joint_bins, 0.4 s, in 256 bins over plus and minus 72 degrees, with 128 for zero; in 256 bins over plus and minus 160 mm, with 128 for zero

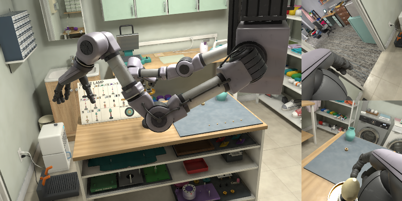R joints 60 -4 28 -38 -108 152, 633 -353 281, 25 -29 -92, -82 -57 -4, 25, tips 15 18 108, 23 74 109, 5 44 67, -11 41 60, -27 39 54. L joints 57 26 95 27 -114 3, 593 425 535, 0 0 -100, -100 0 0, 96, tips 15 12 123, 26 -105 124, 5 -106 125, -16 -106 122, -40 -102 103. Torso joints 801. Base. Camera 27 1156 901, 34 -85 -41, -94 -34 -8

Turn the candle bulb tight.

106 127 170 117 134 86 63 129 129 128 128 127 128 128 128 132 128 128 131 128 127 130 128 128 128 128 128 128 255 128 128 128 128 128 128 128 128 128 128 128 128 128 128 128 128 128 128 128
